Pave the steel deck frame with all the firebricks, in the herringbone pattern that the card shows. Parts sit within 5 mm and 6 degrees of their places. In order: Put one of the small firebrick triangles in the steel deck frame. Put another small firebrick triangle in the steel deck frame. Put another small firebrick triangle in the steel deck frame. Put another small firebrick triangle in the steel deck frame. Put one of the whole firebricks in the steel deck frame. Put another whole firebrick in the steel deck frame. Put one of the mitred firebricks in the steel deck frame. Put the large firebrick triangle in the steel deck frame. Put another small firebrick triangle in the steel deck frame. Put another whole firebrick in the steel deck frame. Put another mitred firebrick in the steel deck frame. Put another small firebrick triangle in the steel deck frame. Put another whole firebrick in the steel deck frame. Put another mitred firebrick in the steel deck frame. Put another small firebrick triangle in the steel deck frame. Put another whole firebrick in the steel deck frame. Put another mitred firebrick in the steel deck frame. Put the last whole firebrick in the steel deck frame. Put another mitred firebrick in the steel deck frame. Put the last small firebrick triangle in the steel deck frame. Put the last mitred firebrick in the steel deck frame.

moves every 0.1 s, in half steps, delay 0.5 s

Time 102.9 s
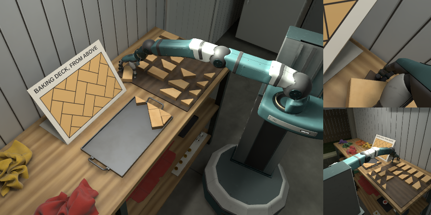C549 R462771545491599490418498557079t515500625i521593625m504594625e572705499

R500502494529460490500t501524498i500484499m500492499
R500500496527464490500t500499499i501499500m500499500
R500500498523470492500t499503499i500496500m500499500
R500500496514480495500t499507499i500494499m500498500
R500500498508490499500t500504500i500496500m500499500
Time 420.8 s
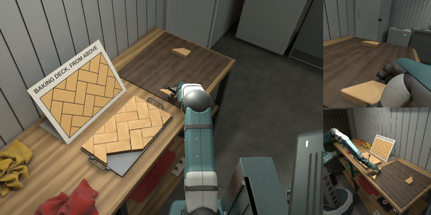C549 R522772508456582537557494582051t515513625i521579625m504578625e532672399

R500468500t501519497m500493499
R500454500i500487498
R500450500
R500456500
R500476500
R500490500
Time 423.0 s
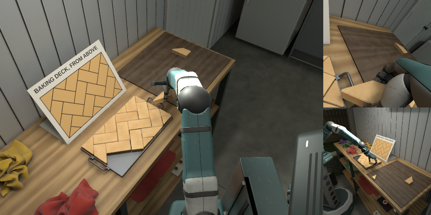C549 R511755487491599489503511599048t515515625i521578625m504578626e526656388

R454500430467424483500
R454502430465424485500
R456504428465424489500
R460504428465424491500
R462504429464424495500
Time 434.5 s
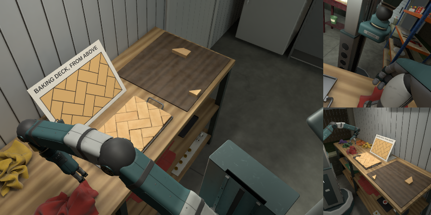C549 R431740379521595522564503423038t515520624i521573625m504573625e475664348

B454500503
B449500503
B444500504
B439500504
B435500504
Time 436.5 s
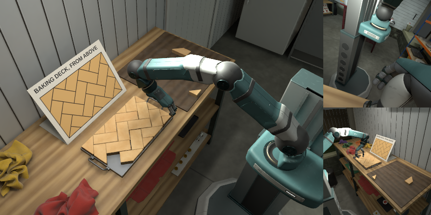C549 R516740456520595522568503427038t515520624i521573625m504573625e559664425

B463500503
B469500502
B475500502
B482500501
B489500501
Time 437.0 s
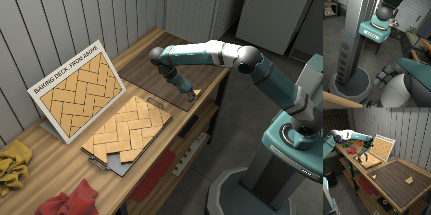C549 R536739476520595523569503427038t515520624i521573625m504573625e580664446

hold
hold
R500502500
R501510512500502500500
R502522526500506500500
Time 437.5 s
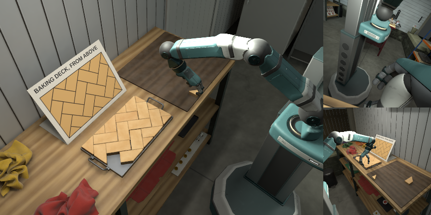C549 R545739485520595523569503428038t515520624i521573625m504573625e590664457

R500540544500510500500
R501552558500512500500
R501558566500514500500
R501558562500514500500
R502546548502510500500
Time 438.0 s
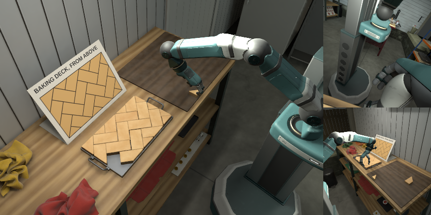C549 R546741487520595522568503427038t515520624i521573625m504573625e591665458

R501530530502506500500
R499514514
R498504502500500500500
hold
hold
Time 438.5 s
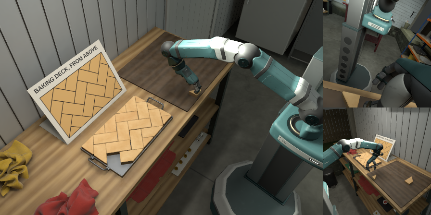C549 R547755503523595520560502420038t515520624i521573625m504573625e588678468

hold
hold
R514506505500502500500
R527516512500506500500
R535524515500508500500
R535530515500508500500
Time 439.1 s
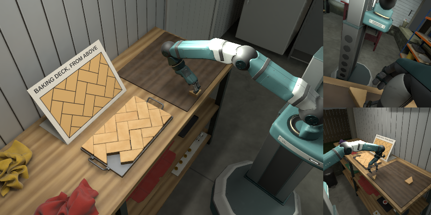C549 R547758505524595520558502419038t515520624i521573625m504573625e587683471

R523534510
R510536505
R500534498
R498530498
R500518500
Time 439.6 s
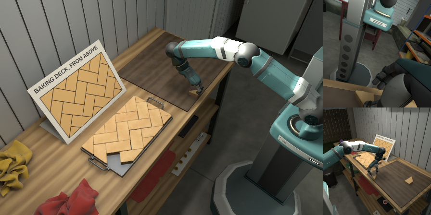C549 R552762508524595519555502416038t515520624i521573625m504573625e590681473

hold
hold
hold
Rt500505500i500496500m500495500
hold
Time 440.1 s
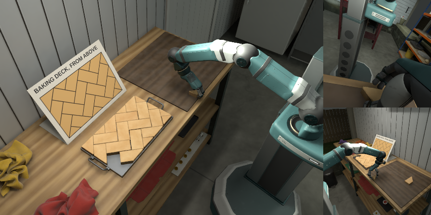C549 R554770509525595518554502416038t515520624i521573625m504573625e590684475

Ri500496500m500495500
Rt500504500i500496500m500495500
Ri500496500m500499500
Rt500499500i500496500
Ri500496500
Ri500496500
Ri500496500
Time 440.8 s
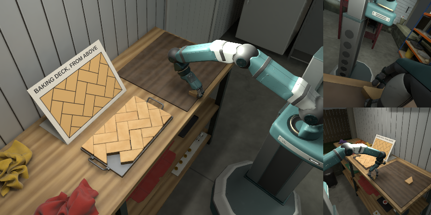C549 R554771509525595518554502416029t515525624i521569625m504569626e590684475

Ri500496500
Ri500495500
Ri500497500
Rt500504499i500498499m500498499
Rt500507499i500498499m500497499
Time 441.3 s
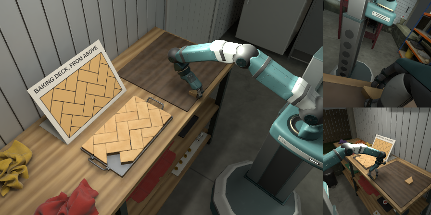C549 R554771509525595518554502416027t515524624i521563625m504568626e590684475

R500496498
R500488498t500507499i499497499
R500476500t501507498i499496498m500497499
R500462500t501508498i499495498m500496499
R500454500
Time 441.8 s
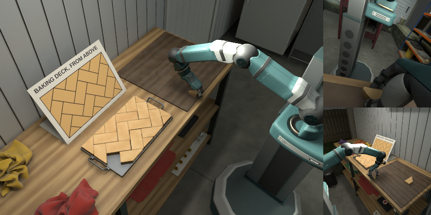C549 R554771509525595518554502416025t515524624i521559626m504568625e590684475

R502456500t501509498i500494498
R500468500t501510498i500493498
R500486500t501511498m501496499
Rt501512498i500492498
Rm500495498
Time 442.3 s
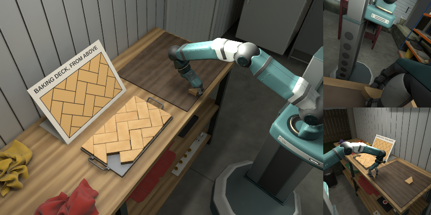C549 R554766509524595518554503416022t515526624i521559625m504567625e590681474

Rt501512497
R497498492506504500500i499492497
R488498479514508501500
R475498464524516502500
R464498449534524505500
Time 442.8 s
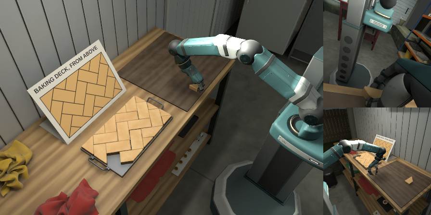C549 R554759509525595518554502416021t515527624i521559625m504566625e592678474

R453496434544534508500
R446496421547546514500
R439498415549554520500
R435498410544562526500
R433500410540566529500
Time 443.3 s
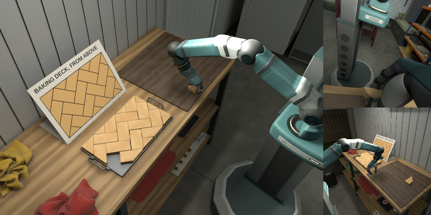C549 R551759505526593526548511413021t515527624i521559625m504566625e591675470

R433500412531570535500
R433498414523572538500
R433498416515574539500
R435498418507574541500
R437498418499574542500
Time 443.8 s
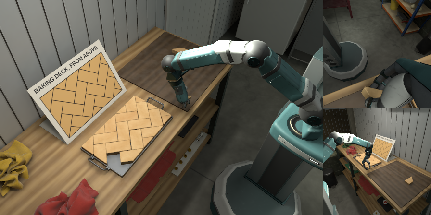C549 R536758484532580551504552415020t515527624i521559625m504566625e590664454

R439500417493574542500
R439500417485572541500
R440502421479568540500
R446502425475564540500t500513497
R453502432471556536500
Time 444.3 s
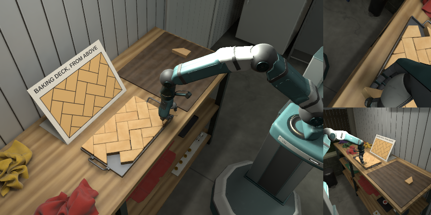C549 R518758460539582542437557447020t515527624i521559625m504566625e591658441

R459502440471548530500
R466504453474538524500
R477504466480526518500
R486502481487516513500
hold
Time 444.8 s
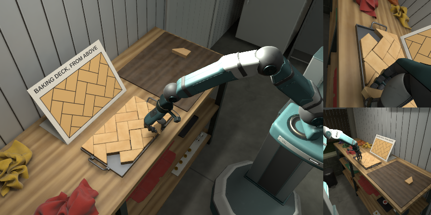C549 R501759438522597507403523496020t515527624i521559625m504566625e593655434

R498500498
hold
hold
B503500500
B514500500
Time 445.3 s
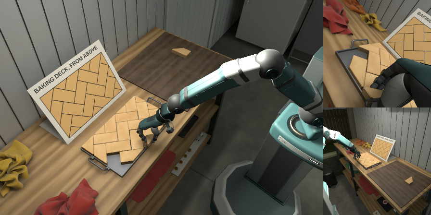C549 R492760426501599483403505524020t515527624i521558625m504566625e592656430

B530500500
B544500500
B553500500
B555500500
B552500500
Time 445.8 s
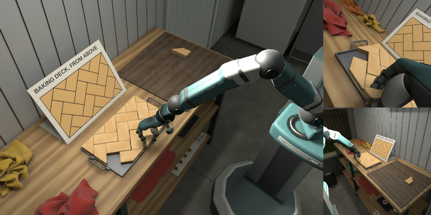C549 R492760425500598482403504524020t515527624i521558625m504566625e592656430

B543500500
B531500500
B515500500
hold
hold
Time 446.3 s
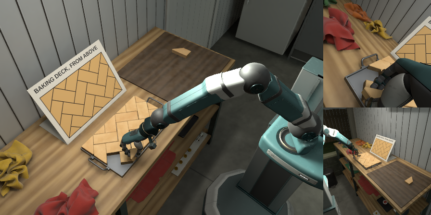C549 R474760406500598483403504524020t515527624i521558625m504566625e576656413

hold
hold
hold
hold
R498512500
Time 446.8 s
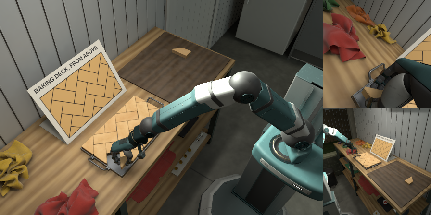C549 R467760399500598483403504524020t515527624i521558625m504566625e567656403

R496526498498502500500
R498532498
R500532500
R502530500
R500528500
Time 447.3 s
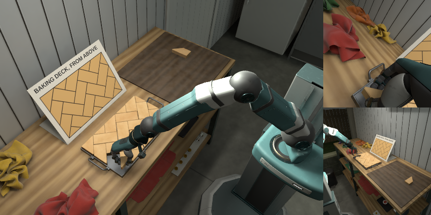C549 R467760399500598483403504524020t515527624i521558625m504566625e567656403

R500522500
R500516500
hold
hold
Ri500494498
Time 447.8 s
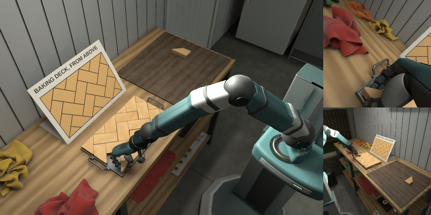C549 R466768399500598482403505525020t515527624i521558625m504566625e564660403

hold
Rt501510498i500495499m500496499
Rt500503500i500498500m500499500
Rt500499500i500501500m500501500
Rt500497500i500503500m500503500
Rt500495500i500505500m500505500
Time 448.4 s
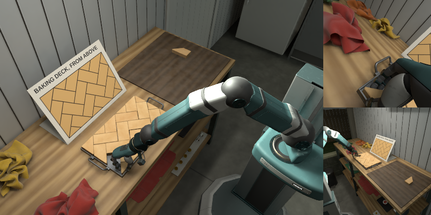C549 R466771399500598482403505525020t514527624i521558625m504566625e562661403

Rt501495500i500511500
Rt501498500m500502500
hold
hold
R500488500i500501500
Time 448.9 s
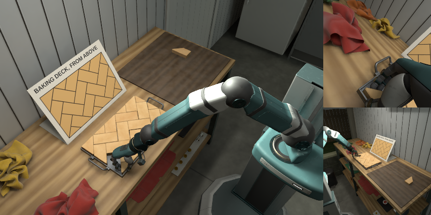C549 R466771398500598482403505525025t514525624i521561625m504568625e562661403

R500474502
R503462510500502500500
R508458523500504500500
R509464535500506500500
R509476539500506500500
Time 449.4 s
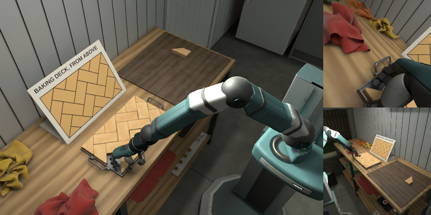C549 R466771399500598482403505525034t515522624i521571625m504572625e562661403

R508490527500504500500
hold
hold
hold
R493500509498506502500t500488500i500512500m501512500
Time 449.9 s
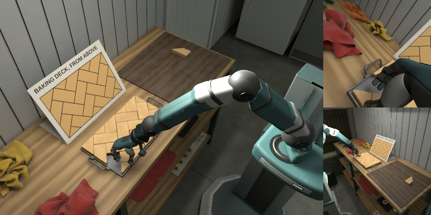C549 R468762404499598482404504529034t515522624i521571625m504572625e567656405

R488498519496512504500t500486500i500515500m501514500
R481498533491518509500
R474496544489524513500m500505500
R467496555485530515500
R463496563483534517500
